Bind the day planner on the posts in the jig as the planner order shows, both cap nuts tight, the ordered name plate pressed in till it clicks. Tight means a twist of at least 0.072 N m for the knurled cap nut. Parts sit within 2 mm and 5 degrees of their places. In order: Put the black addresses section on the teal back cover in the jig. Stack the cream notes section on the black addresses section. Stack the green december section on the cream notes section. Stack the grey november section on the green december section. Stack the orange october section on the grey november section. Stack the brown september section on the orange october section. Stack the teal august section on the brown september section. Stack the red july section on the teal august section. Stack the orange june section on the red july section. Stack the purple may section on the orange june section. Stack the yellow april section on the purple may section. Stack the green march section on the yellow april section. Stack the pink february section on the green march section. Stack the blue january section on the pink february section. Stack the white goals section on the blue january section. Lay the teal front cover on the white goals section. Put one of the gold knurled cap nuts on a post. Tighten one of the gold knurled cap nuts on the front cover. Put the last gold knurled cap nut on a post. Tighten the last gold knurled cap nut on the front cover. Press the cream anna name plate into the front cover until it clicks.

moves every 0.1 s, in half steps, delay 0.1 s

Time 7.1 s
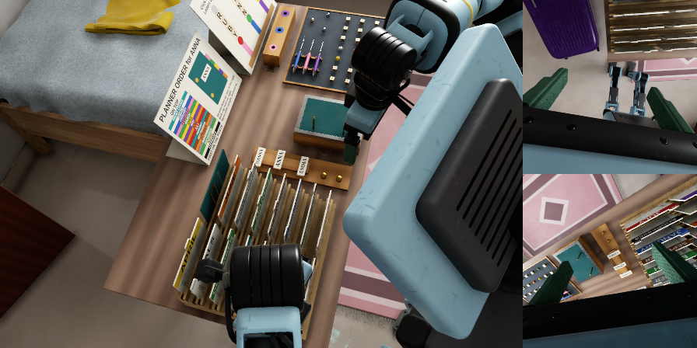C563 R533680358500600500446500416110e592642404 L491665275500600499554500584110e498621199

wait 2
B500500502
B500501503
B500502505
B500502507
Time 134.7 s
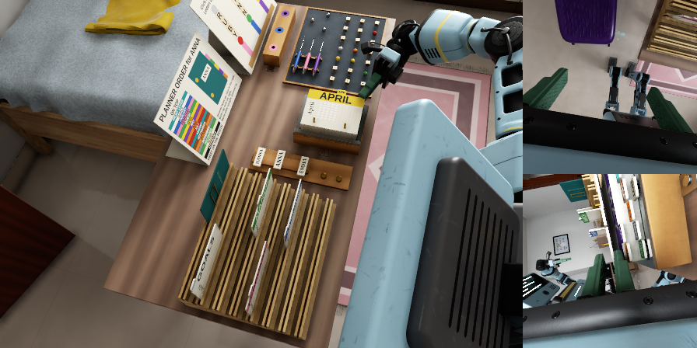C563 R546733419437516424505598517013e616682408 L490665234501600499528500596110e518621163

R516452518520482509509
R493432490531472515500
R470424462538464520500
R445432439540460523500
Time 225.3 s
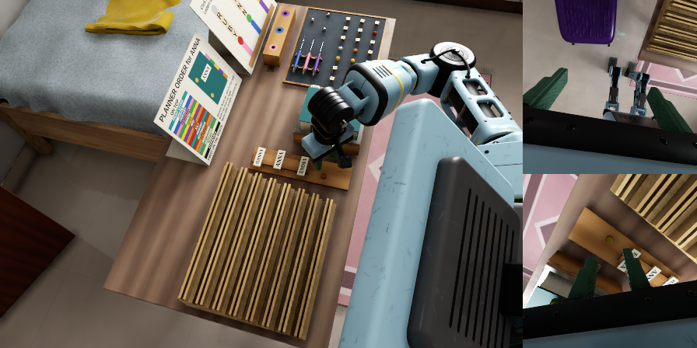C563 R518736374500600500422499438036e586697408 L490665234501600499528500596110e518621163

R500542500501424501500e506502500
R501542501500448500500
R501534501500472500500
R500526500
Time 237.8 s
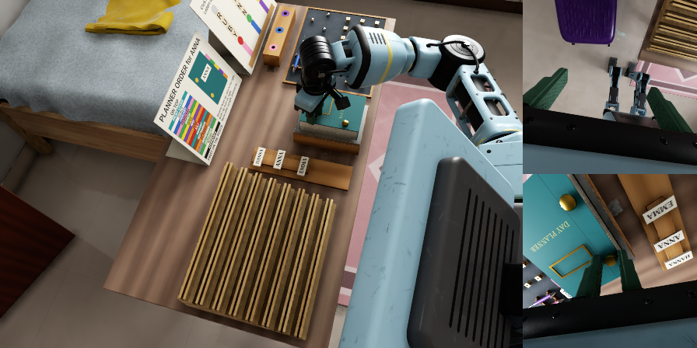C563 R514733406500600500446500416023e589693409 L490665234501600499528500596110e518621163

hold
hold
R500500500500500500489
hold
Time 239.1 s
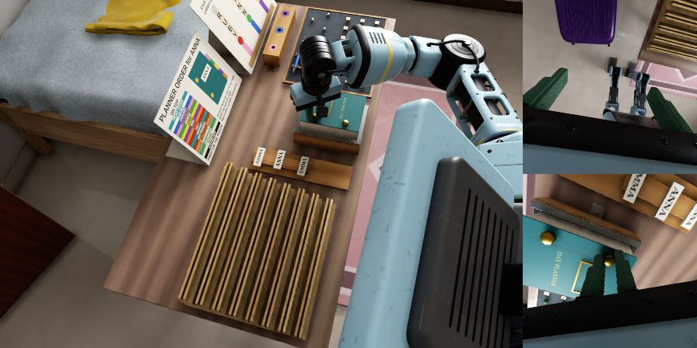C563 R514733406500600499403499477016e589693409 L490665234501600499528500596110e518621163

R501500501499610499500
R501500501499608499500
R501500501500608497500
R501500501500610497500
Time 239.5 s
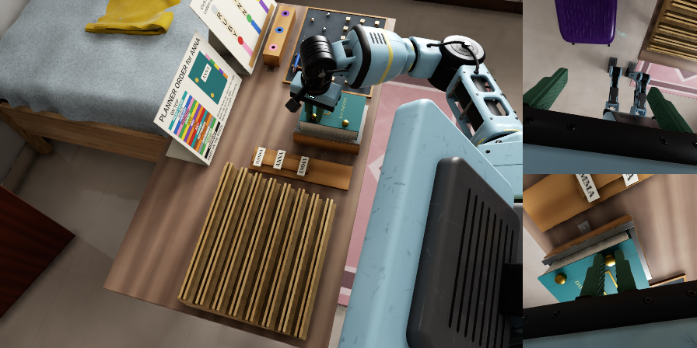C563 R514733406499600500416500554016e589693409 L490665234501600499528500596110e518621163

R501500501500610497500
R501500501500608497500
R501500501500608497500
R501500501500610497500
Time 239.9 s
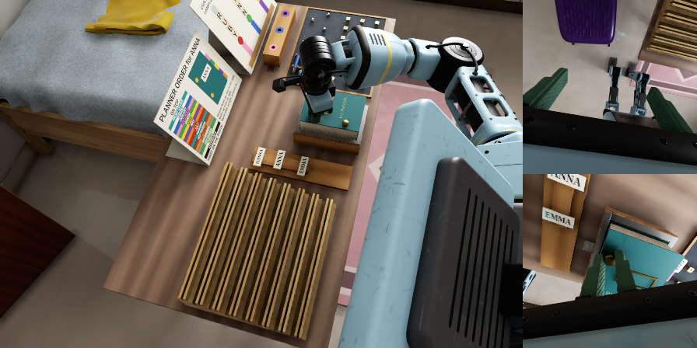C563 R514733406500600500481500598016e588694409 L490665234501600499528500596110e518621163

R503500500500610497500
R503500500501608499500
R503500500500608497500e501494501
R503500500499608499500
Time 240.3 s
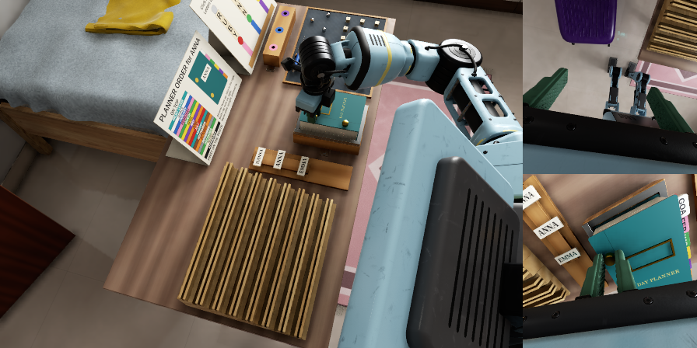C563 R514733406500600500558500581016e588695408 L490665234501600499528500596110e518621163

R503500500499608499500
R501500499500608497500
R501500499500610497500
R501500499500610497500
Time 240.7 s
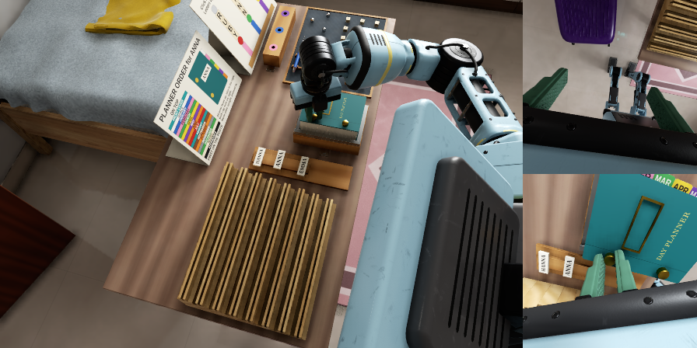C563 R514733406500600500599500515016e588695409 L490665234501600499528500596110e518621163

R501500499499608499500
R501500499499608499500
R500500500499608499500
R500500500499584499500
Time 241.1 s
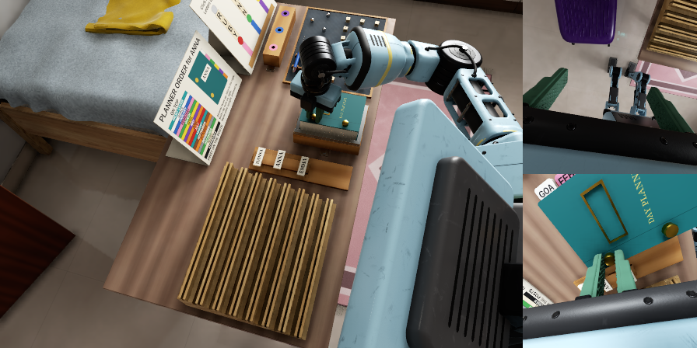C563 R514733406500600500579500439016e588696408 L490665234501600499528500596110e518621163

R500500500499542499500
R500500500499512499500
hold
hold
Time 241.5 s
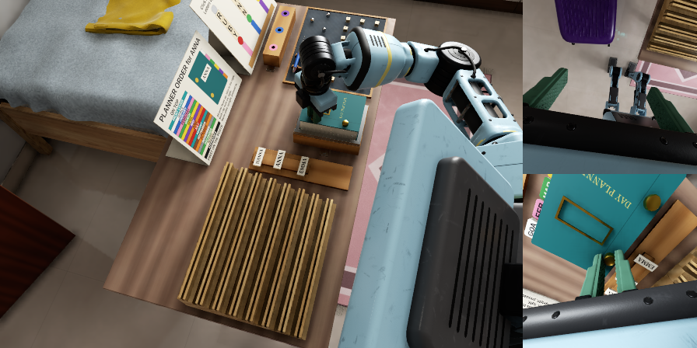C563 R514733406500600500550500413016e588697408 L490665234501600499528500596110e518621163

R500500500500500500510
R500500500500500500508
hold
hold
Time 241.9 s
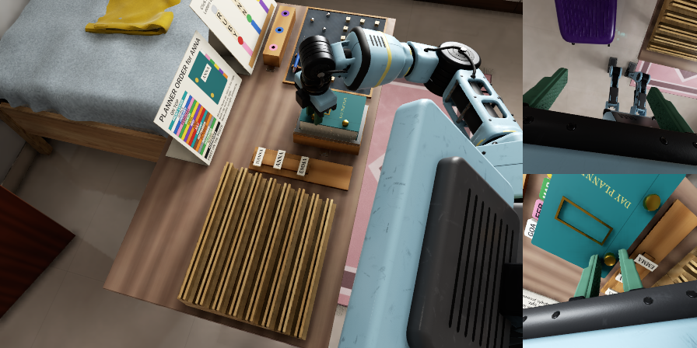C563 R514733406500600500550500413023e588697408 L490665234501600499528500596110e518621163

R500500500500476500500
R500500500501432501500
R500500500501402501500
R500500500501392501500
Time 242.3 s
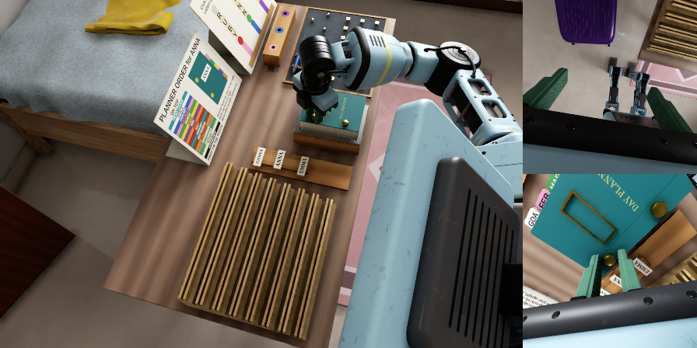C563 R514733406500600500568500427024e588697408 L490665234501600499528500596110e518621163

R500500500499392501500
R500498500499392501500
R500498500501392501500
R500500500501390501500
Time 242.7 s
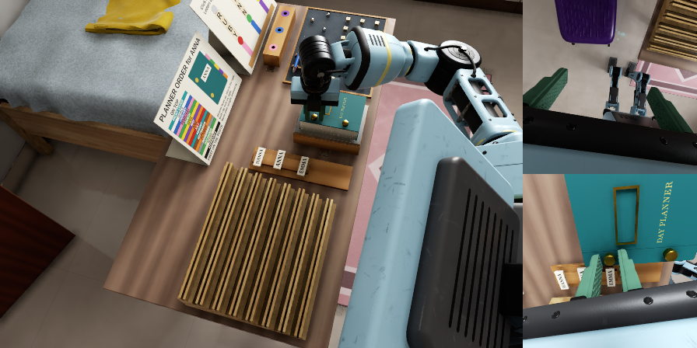C563 R514733406500600499600499497024e588696408 L490665234501600499528500596110e518621163

R500502500501390501500
R500500500500392503500
R500500500500392503500
R501500501501390501500
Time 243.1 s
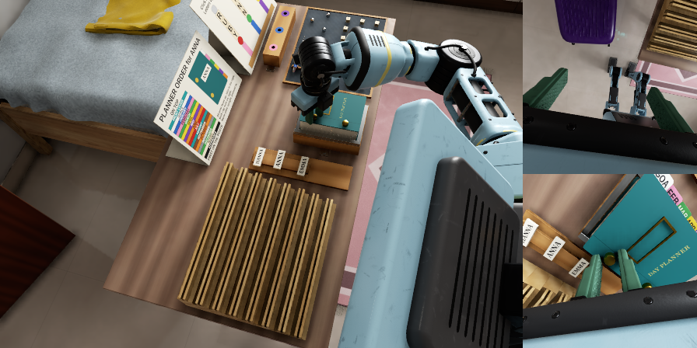C563 R514733406500600500571500570024e588696408 L490665234501600499528500596110e518621163

R500500500501390501500e504492502
R500498500500392500500
R500498500499392501500
R500502500499392501500
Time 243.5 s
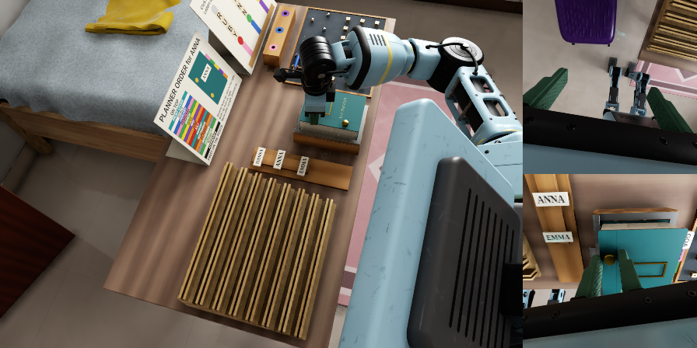C563 R514732406500600501498499600024e588694409 L490665234500600499528500596110e518621163

R500502500500392503500
R500500500501392501500
R500498500501390501500
R500500500501390501500
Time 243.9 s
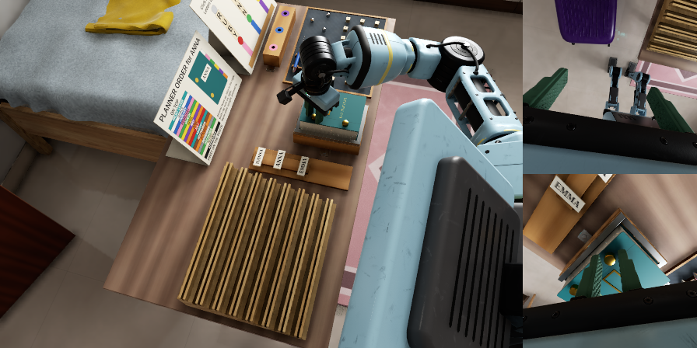C563 R514733406500600500427500568024e589694409 L490665234501600499528500596110e518621163

R500500500500392503500
R500500500499392501500
R500500500500392500500
R500500500501392501500e499492501
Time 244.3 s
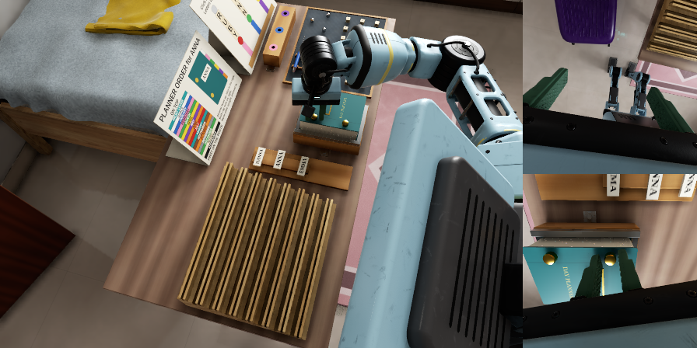C563 R514733406499600500400499494024e589693409 L490665234501600499528500596110e518621163

R500500500501390501500
R500500500501390501500
R500500500500416500500
R500500500500458500500
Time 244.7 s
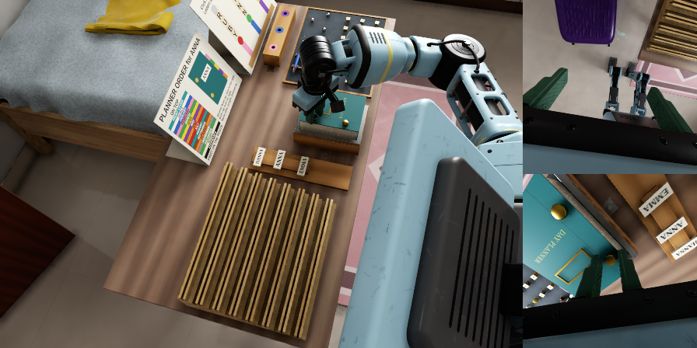C563 R514733406500600500435500424024e589692409 L490665234501600499528500596110e518621163

hold
hold
R500500500500502500489
hold
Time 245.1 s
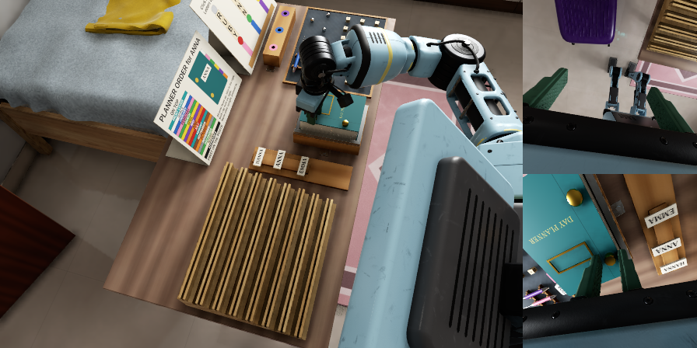C563 R514733406500600500451500413024e589692409 L490665234501600499528500596110e518621163

hold
hold
R500500500500508500500
R500500500500544500500
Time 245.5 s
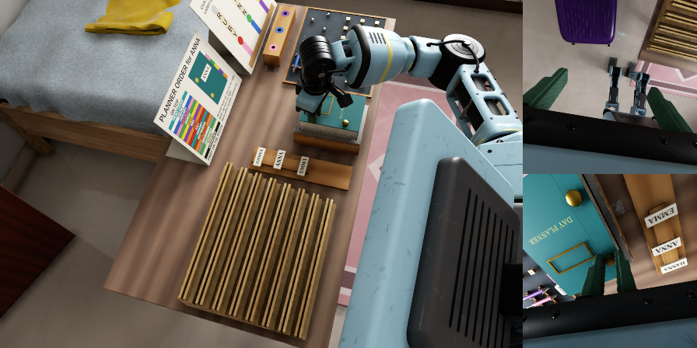C563 R514733406500600500450500413015e589692409 L490665234501600499528500596110e518621163

R500500500499584499500
R500500500499604499500
R500500500499608499500
R500500500500610500500
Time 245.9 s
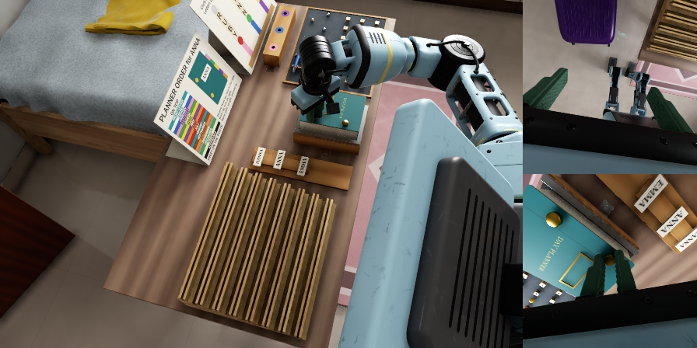C563 R514733406500600500414500449015e589693409 L490665234501600499528500596110e518621163

R501500501500610497500
R501500501500608497500e500498500
R501500501500608497500
R501500501500610500500
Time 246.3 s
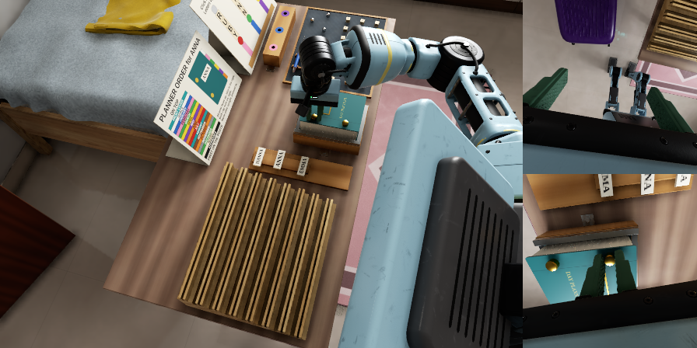C563 R514733406500600500404500527015e589693409 L490665234501600499528500596110e518621163

R501500501500610500500
R500500500500608497500
R500500500500608497500
R500500500499608499500
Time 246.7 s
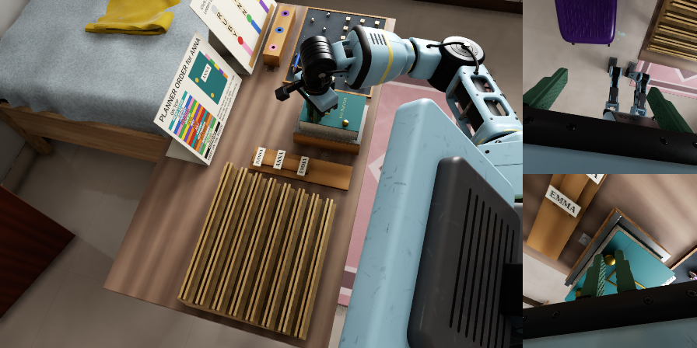C563 R514733406500600500453500588015e589694409 L490665234501600499528500596110e518621163

R500500500499610499500
R500500500499610499500
R500500500501608499500e501496501
R500500500501608499500
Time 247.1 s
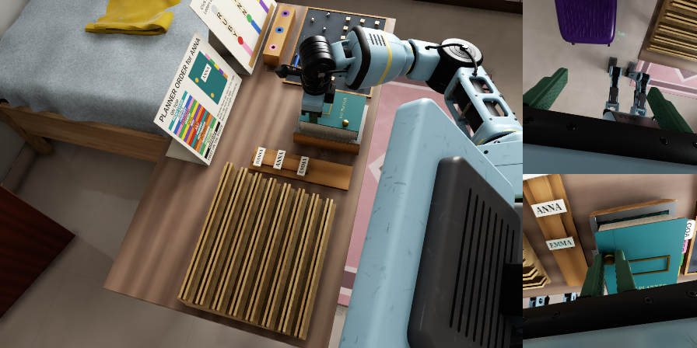C563 R514733406500600500531500595015e588695408 L490665234501600499528500596110e518621163

R500500500499608499500
R500500500499608499500
R500500500500610497500
R501500501500610497500
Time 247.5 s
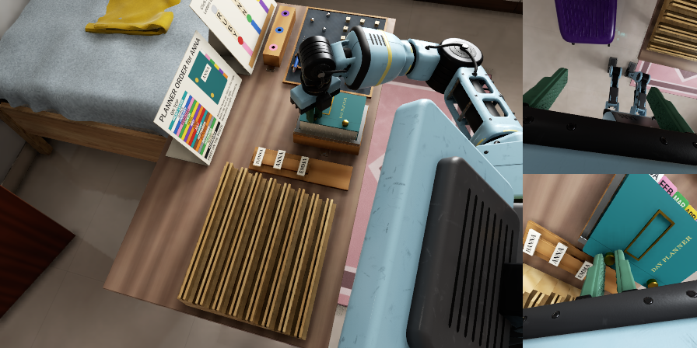C563 R514733406500600500590500544015e588695409 L490665234501600499528500596110e518621163

R501500501499608499500
R501500501499608499500
R500500500500610497500
R500500500500610497500
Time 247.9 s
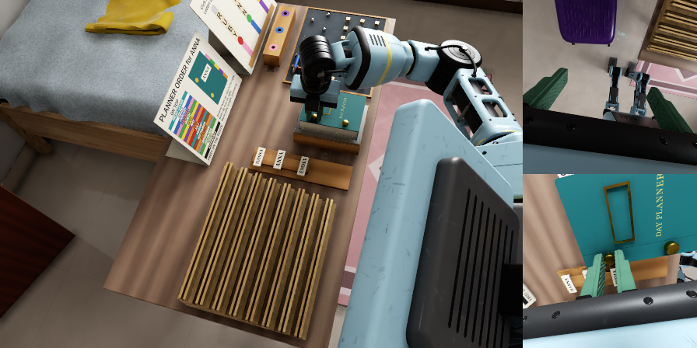C563 R514733406500600499594500465015e588696408 L490665234501600499528500596110e518621163

R501500499500602497500
R501500499500564500500
hold
hold
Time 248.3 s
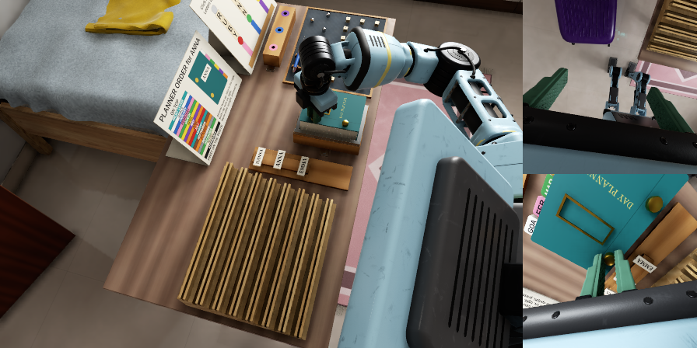C563 R514733406500600500551500414015e588697408 L490665234501600499528500596110e518621163

hold
R500500500499500499508
hold
hold
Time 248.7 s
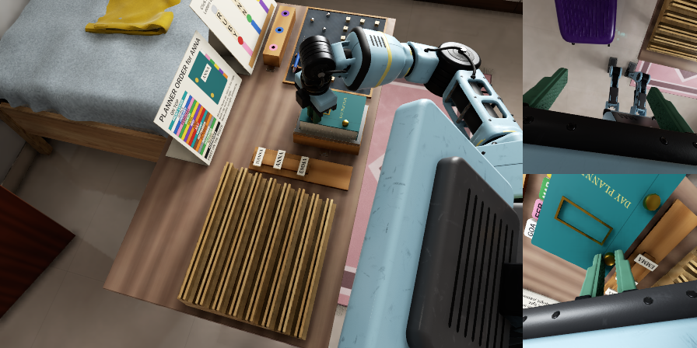C563 R514733406500600499550499413023e588697408 L490665234501600499528500596110e518621163

hold
R500500500500476500500
R500500500501434501500
R500500500501404501500
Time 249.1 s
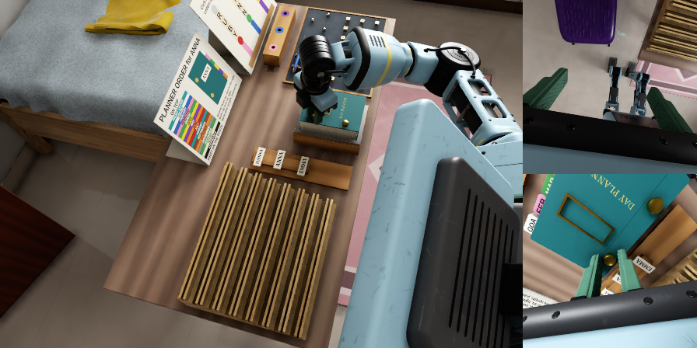C563 R514733406500600499561499420023e588697408 L490665234501600499528500596110e518621163

R501500501501394501500
R500500500501394501500
R500498500501394501500
R500498500500394503500
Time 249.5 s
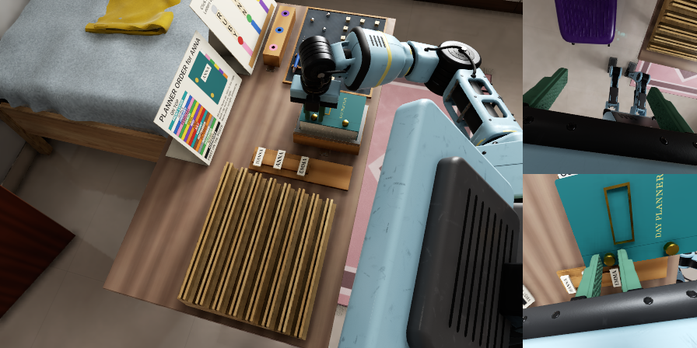C563 R514733406500600500599500485023e588697408 L490665234501600499528500596110e518621163

R500500500499394501500e504492502
R500502500500394500500
R500500500501394501500
R500500500500394503500
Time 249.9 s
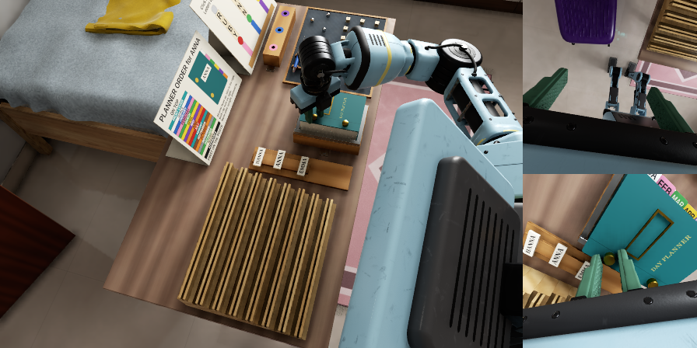C563 R514733406501600500580499560023e588695408 L490665234500600499528500596110e518621163

R500500500500394503500
R500500500501394501500
R500500500501394501500
R500500500501394501500
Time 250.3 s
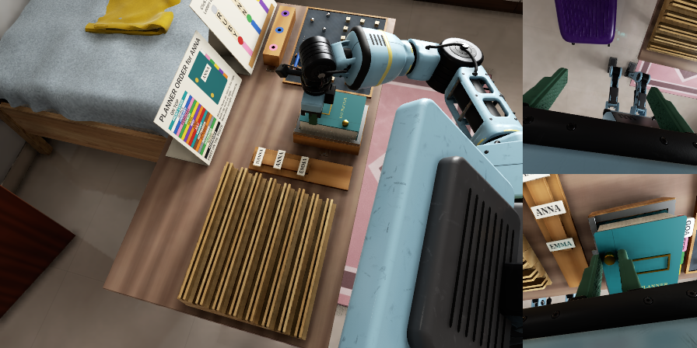C563 R514733406500600501514499599023e588695409 L490665234501600499528500596110e518621163

R500500500499394501500
R500498500499394501500
R500500500501394501500
R500500500501394501500
